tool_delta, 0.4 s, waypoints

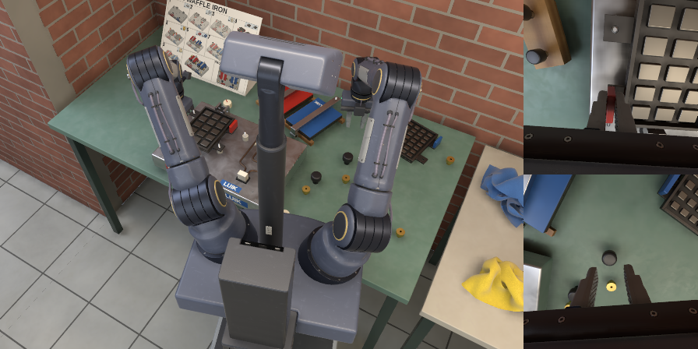R 288 1109 1070, 0 100 0, 99 0 -14, 34. L -294 1159 1128, 1 100 0, 86 -1 -50, 10. Base. Camera 2096, -1 79 61, 100 1 0

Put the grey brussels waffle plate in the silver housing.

R500500500500500499500 L500500500499500500514 B500500500
